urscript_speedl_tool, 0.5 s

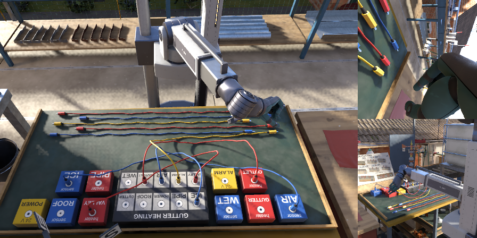R 357 712 588, 71 66 -26, 30 4 95, 7, tips 15 29 122, 15 66 123, 6 36 87, -9 32 78, -18 32 71. Base. Camera 849, 0 77 64, 100 0 0

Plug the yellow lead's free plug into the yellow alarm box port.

speedl(in_tool([0.068, 0.063, 0.082, -0.31, -0.13, -0.27]), a=5)
rq_move(235)
set_thumb([0.000, 0.000, 0.000])
set_index([0.000, 0.000, 0.000])
set_middle([0.000, 0.000, 0.000])
set_ring([0.000, 0.000, 0.000])
set_little([0.000, 0.000, 0.000])
set_base([0.000, 0.000, 0.000])
